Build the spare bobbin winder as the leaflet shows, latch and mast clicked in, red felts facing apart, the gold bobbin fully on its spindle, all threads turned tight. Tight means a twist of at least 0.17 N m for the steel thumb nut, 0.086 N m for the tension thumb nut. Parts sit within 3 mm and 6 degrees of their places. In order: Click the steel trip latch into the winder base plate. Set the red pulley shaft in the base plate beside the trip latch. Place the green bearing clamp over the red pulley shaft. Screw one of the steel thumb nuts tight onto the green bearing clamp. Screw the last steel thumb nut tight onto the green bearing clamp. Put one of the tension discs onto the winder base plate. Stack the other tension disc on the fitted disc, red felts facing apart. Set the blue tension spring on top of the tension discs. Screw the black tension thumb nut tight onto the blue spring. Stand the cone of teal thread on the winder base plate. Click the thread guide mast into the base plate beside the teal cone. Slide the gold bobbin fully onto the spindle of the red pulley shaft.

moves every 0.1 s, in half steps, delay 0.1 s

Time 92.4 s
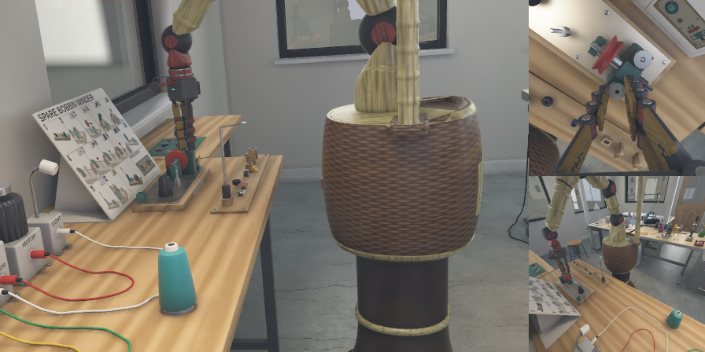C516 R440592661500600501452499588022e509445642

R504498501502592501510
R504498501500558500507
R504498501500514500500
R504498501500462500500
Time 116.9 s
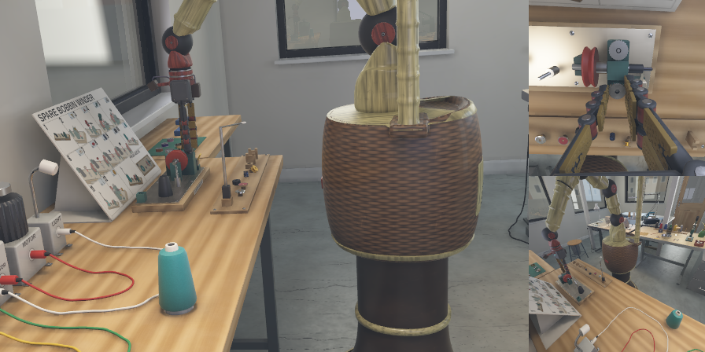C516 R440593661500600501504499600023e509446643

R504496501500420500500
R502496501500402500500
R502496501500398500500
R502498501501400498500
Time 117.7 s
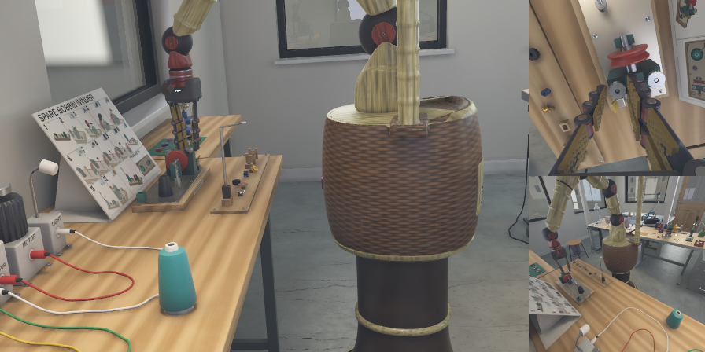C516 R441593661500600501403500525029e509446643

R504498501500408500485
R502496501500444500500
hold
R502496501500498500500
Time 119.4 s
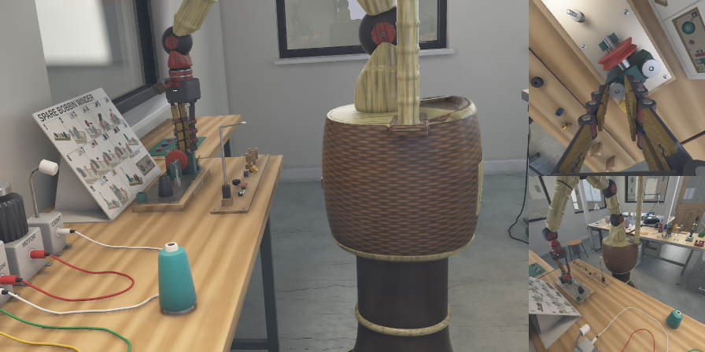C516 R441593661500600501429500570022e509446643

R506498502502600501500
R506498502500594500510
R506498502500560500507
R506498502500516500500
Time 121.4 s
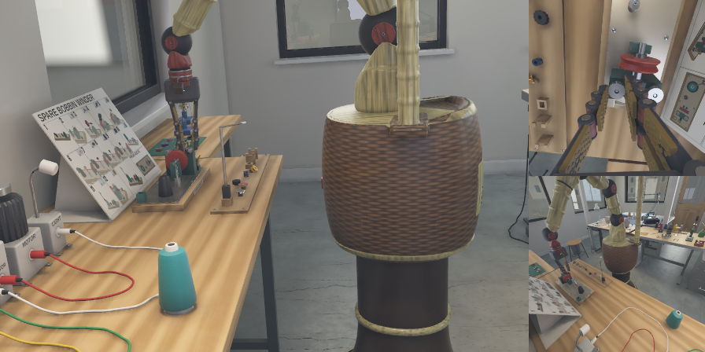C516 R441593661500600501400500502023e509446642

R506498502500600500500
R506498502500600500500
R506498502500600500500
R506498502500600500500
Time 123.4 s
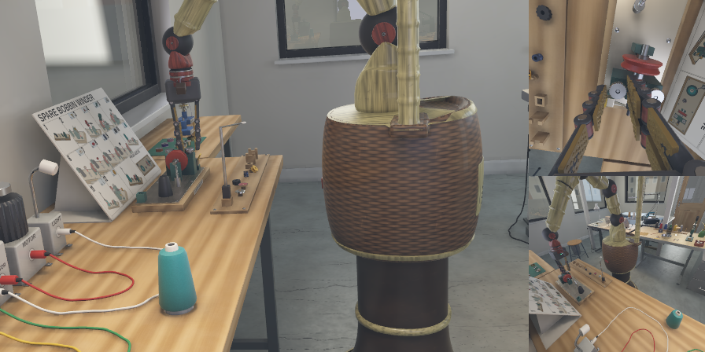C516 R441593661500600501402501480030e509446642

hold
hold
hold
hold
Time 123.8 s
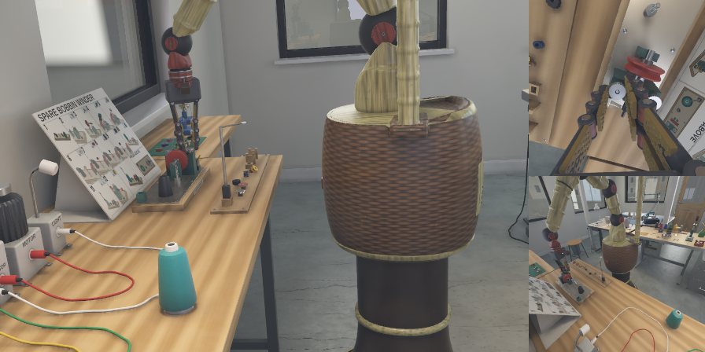C516 R441593661501600502404501472023e509446642

hold
R504496501499542502500
R504496501499584502500
R504496501499598502500
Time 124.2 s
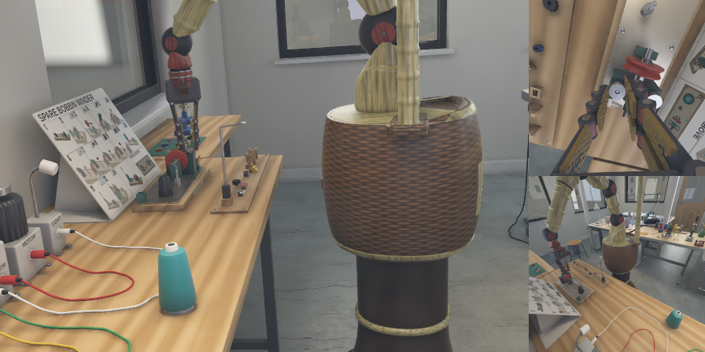C516 R441593661500600501401501485022e509446642

R504496501499598502500
R503496503499598502500
R503496503502600501500
R504496501502600501500
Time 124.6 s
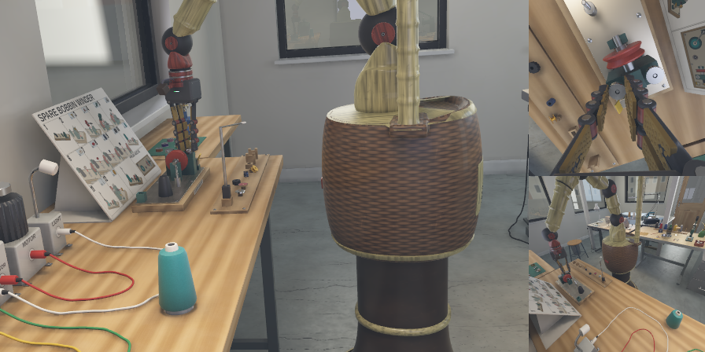C516 R441593661500600500417500556022e509446643

R506496502502598501500
R506496502501598502500
R506496502502592501510
R506496502500560500507
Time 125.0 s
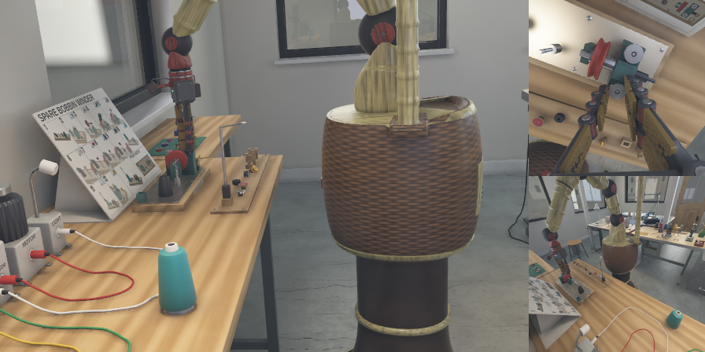C516 R440593661500600501478499597022e509446642

R506496502500516500500
R506496502501462498500
R506496502501420498500
R501496502500402500500
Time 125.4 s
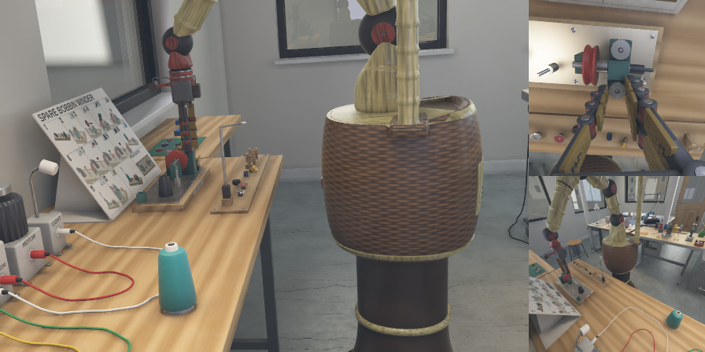C516 R441593661500600501491499600027e509446642

R501496502501398498500
R502498501501398498500
R502498501498400499500
R502496501498400499500
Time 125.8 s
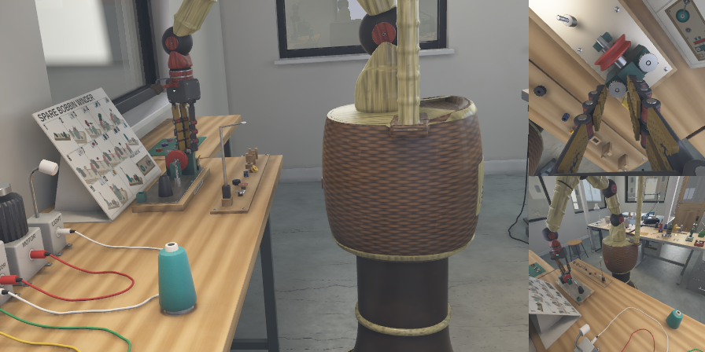C516 R441593661500600502425499566029e509446642

R504496501500400500500
R504496501500400500500
R502496501501408498485
R502498501501444498500
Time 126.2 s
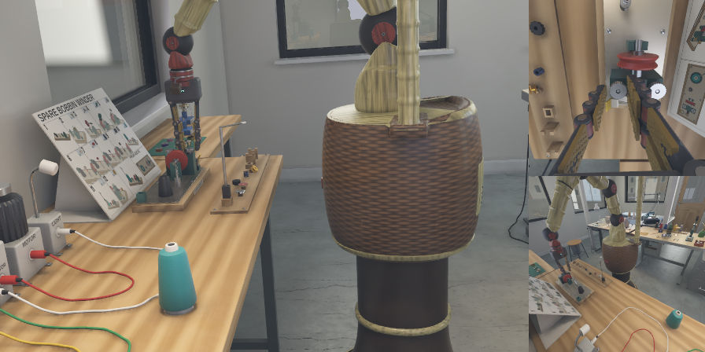C516 R441593661500600501400500496029e509446642

R502498501500488500500
R501496502499540502500
R503496503499580502500
R504496501500598500500
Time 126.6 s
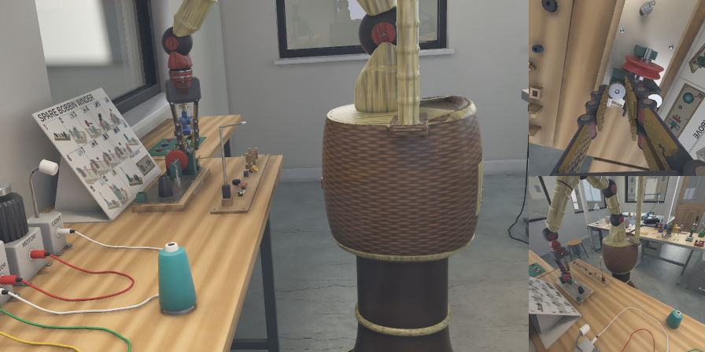C516 R441593661500600501401500484023e509446642

R504496501500600500500
R504496501499600502500
R504496501499600502500
R504496501502600501500
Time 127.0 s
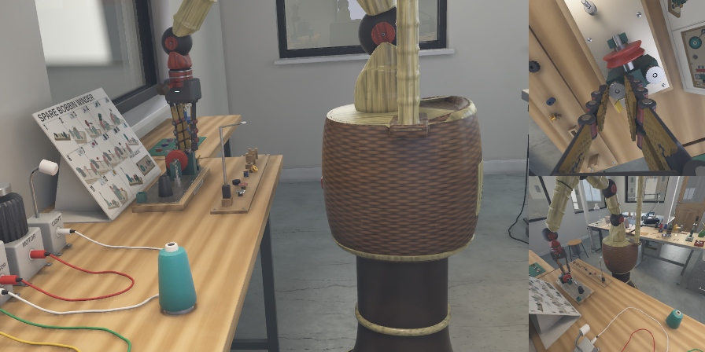C516 R441593661500600501417500556022e509446643

R504496501502598501500
R504496501502598501500
R504496501501592502510
R504496501500558500507
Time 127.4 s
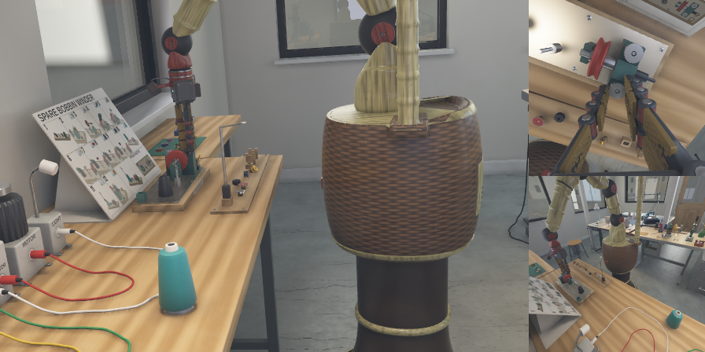C516 R441593661500600501478499597022e509446643

R506496502500516500500
R506496502500462500500
R506496502501420498500
R504496501501402498500
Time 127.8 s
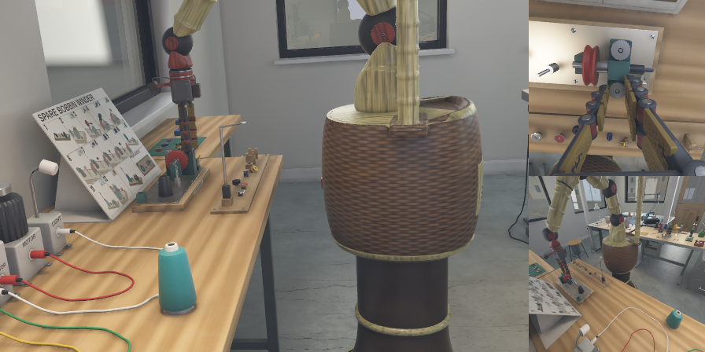C516 R441593661500600501491499600022e509446643

R504496501501396498500
R501496502500396500500
R501498502498398499500
R502498501498400499500
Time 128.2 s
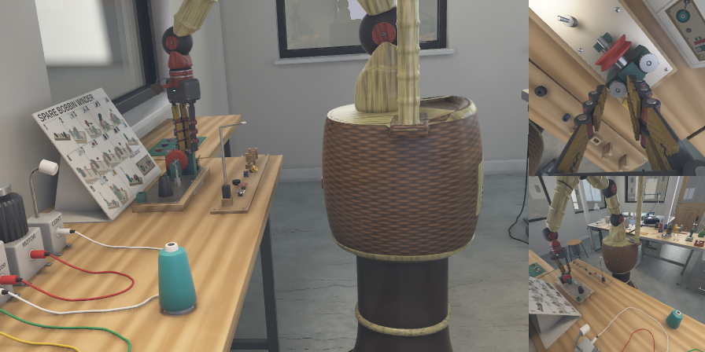C516 R441593661500600501425499566029e509446642

R502496501500400500500
R502496501500400500500
R504496501501408498485
R504498501501444498500
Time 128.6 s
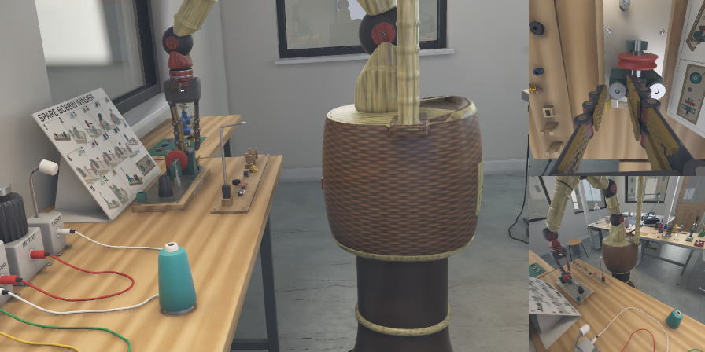C516 R441593661500600501400500496029e509446643

R502498501500482500500
hold
hold
hold
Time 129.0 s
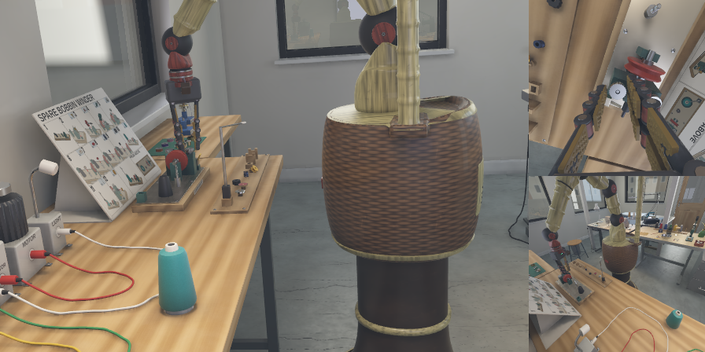C516 R441593661500600501404501471028e509446642

hold
hold
hold
R504496501500542500500
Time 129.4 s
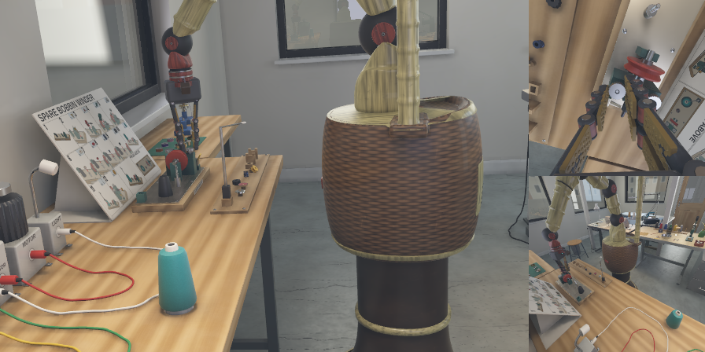C516 R441593661500600501404501472023e509446642

R504496501500584500500
R504496501499598502500
R504496501499600502500
R504496501500602500500
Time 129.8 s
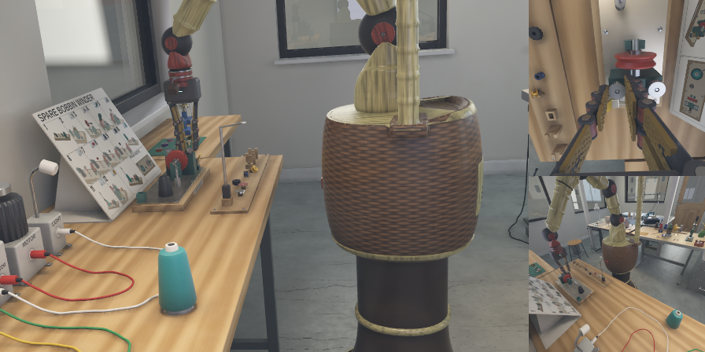C516 R441593661500600501402500520022e509446642

R504496501500598500500
R504496501502574501500
R504496501500492500500
hold
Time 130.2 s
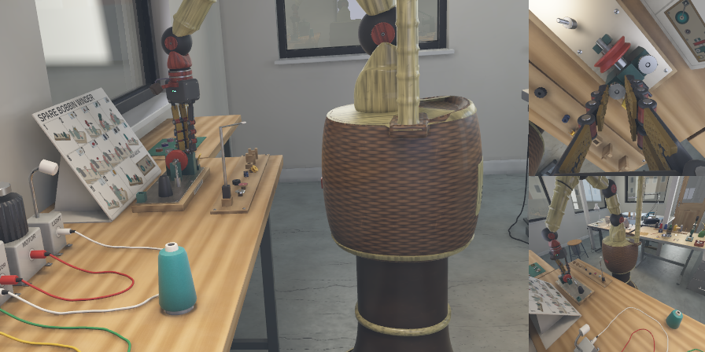C516 R440593661500600501436499576023e509446642

hold
hold
hold
R504496501500538500500
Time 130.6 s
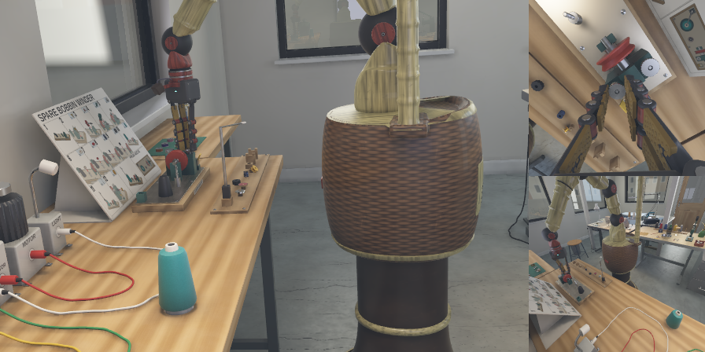C516 R440593661500600501425500566022e509446643

R504496501500570500500
R504496501500554500500
hold
hold
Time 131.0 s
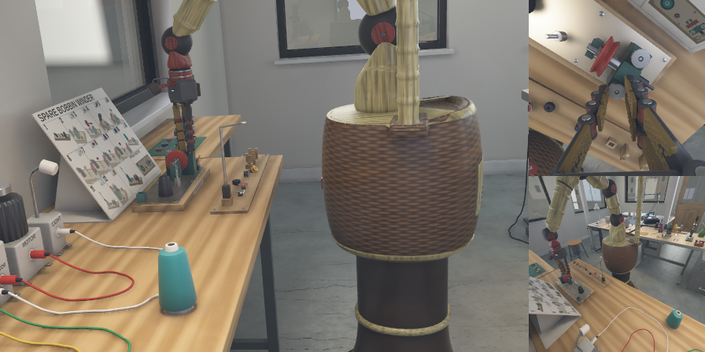C516 R440593661500600501451499587023e509446643

hold
R506496502500504500510
R506496502500504500507
hold
hold
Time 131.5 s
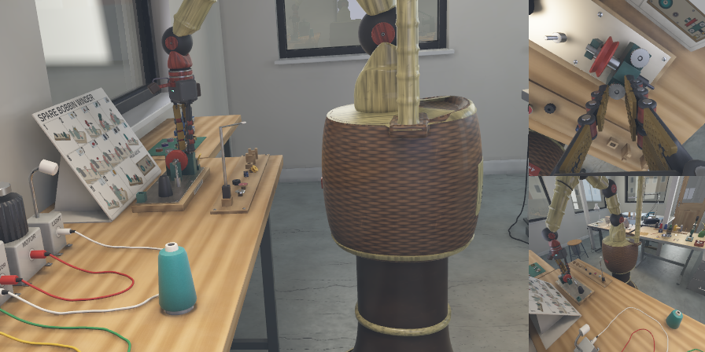C516 R440593661500600501452499588023e509446643

hold
hold
hold
R500498500
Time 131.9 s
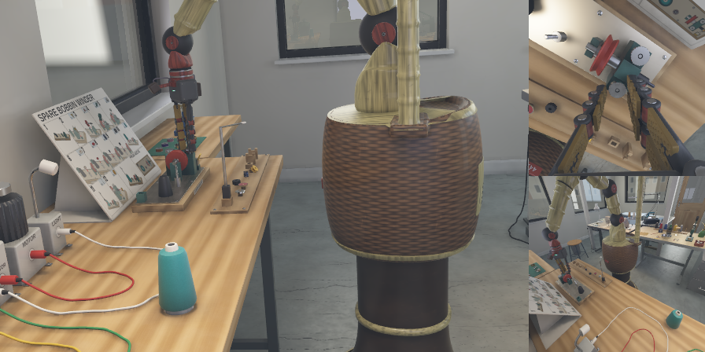C516 R441593661500600501453499588030e509446643

hold
hold
hold
R506476502498498499500
R513458498498496501505
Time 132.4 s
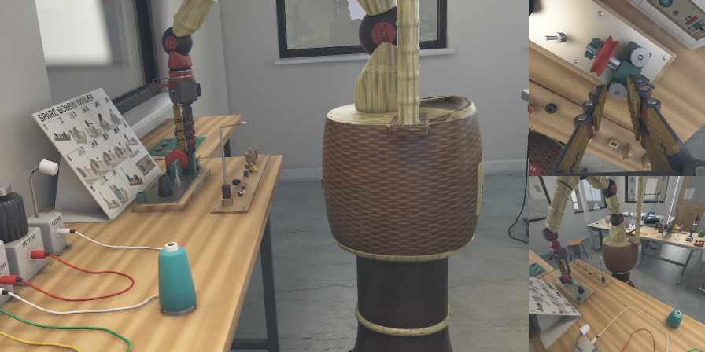C516 R441593661500600501453499588030e509446643

R542466483496492507500
R579492467493488508500
R594508459491488510500
R593516455491488510500
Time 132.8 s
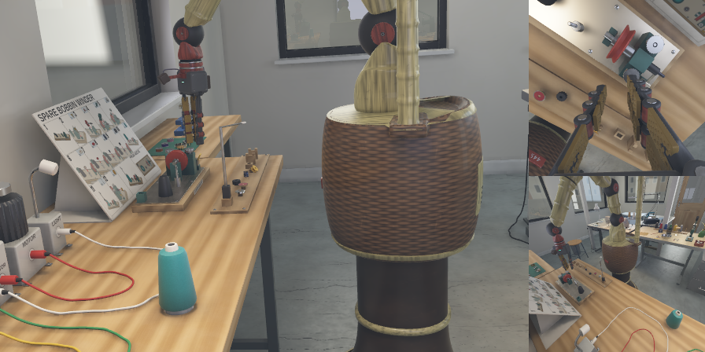C516 R450588657496600498447500585030e519440641

R584524444491486510500
R574526432491486510500
R563524421491486510500
R550522410491486510500
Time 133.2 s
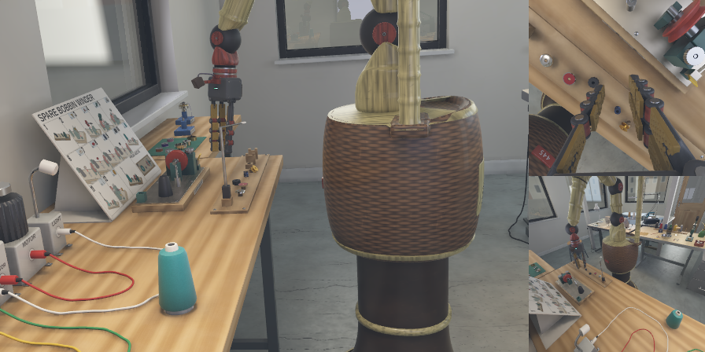C516 R468593644489599491439500579035e530436637

R535522404491486510500
R525520403489486507500
R516520411489488507500
R512520426491490508500
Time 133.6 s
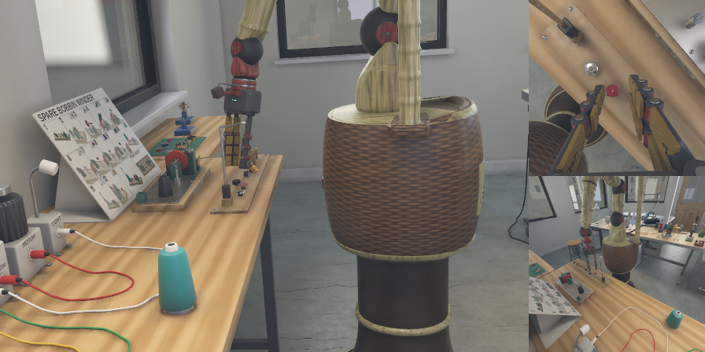C516 R476599624483597484431500572035e536439630

R507522454494494507500
R502522478495496503500
R500514494
hold
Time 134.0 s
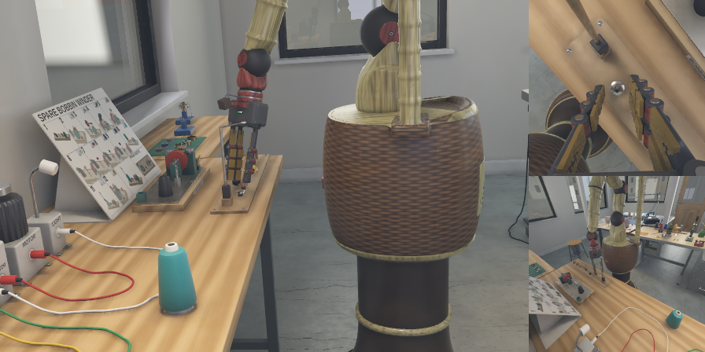C516 R478604613481596480427500569035e538445626

hold
hold
R504510499499500502500
R504524501
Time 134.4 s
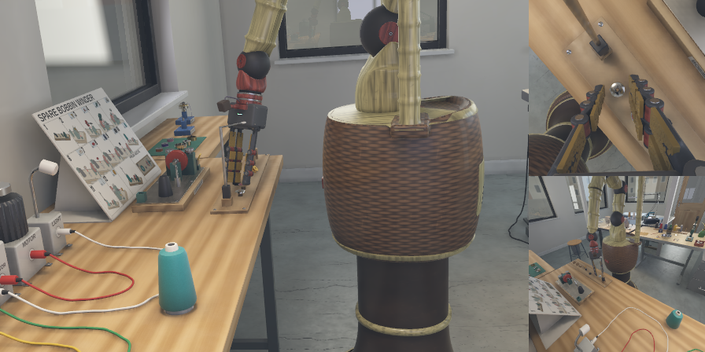C516 R478605613481596479427500568035e539446626

R503526503499500502500
R501518502499500502482
hold
R502500501
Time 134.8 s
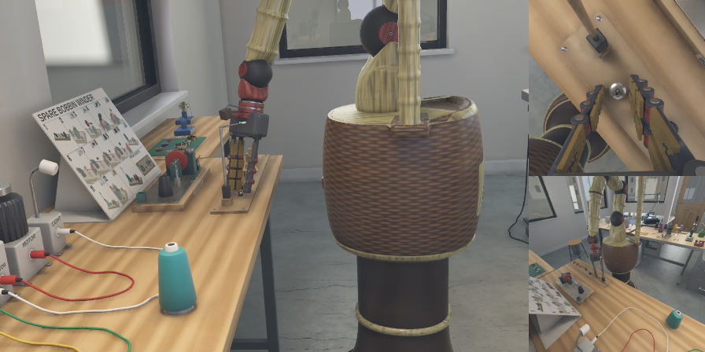C516 R478611613480596478427500568035e538451626

hold
hold
hold
hold
